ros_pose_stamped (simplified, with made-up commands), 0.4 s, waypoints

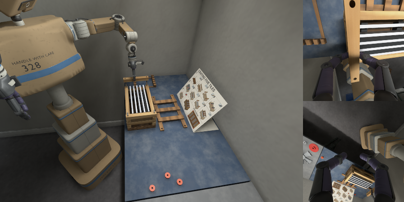R 389 -202 450, 0 0 -100, -97 23 0, 33, tips 0 -25 146, 0 24 146. L 276 472 197, 14 -11 -98, 72 -67 17, 20, tips 0 18 145, 0 -18 145. Base. Camera 945 -206 821, -43 60 -68, 80 60 2
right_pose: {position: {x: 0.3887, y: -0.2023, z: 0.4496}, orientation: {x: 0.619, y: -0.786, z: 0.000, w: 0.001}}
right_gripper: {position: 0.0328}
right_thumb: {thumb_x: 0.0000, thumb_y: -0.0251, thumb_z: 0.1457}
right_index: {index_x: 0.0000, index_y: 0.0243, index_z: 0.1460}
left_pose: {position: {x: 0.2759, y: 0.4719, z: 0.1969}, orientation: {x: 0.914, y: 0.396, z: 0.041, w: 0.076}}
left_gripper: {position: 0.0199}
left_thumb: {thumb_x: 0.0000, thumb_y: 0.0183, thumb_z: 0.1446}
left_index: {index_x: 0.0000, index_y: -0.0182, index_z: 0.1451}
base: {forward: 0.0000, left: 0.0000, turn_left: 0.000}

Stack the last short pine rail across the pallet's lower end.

right_pose: {position: {x: 0.3884, y: -0.2026, z: 0.4497}, orientation: {x: 0.620, y: -0.785, z: 0.000, w: 0.002}}
right_gripper: {position: 0.0325}
right_thumb: {thumb_x: 0.0000, thumb_y: -0.0246, thumb_z: 0.1462}
right_index: {index_x: 0.0000, index_y: 0.0244, index_z: 0.1459}
left_pose: {position: {x: 0.2757, y: 0.4718, z: 0.1915}, orientation: {x: 0.914, y: 0.396, z: 0.042, w: 0.076}}
left_gripper: {position: 0.0054}
left_thumb: {thumb_x: 0.0000, thumb_y: -0.0054, thumb_z: 0.1334}
left_index: {index_x: 0.0000, index_y: 0.0179, index_z: 0.1251}
base: {forward: -0.0005, left: -0.0006, turn_left: 0.000}
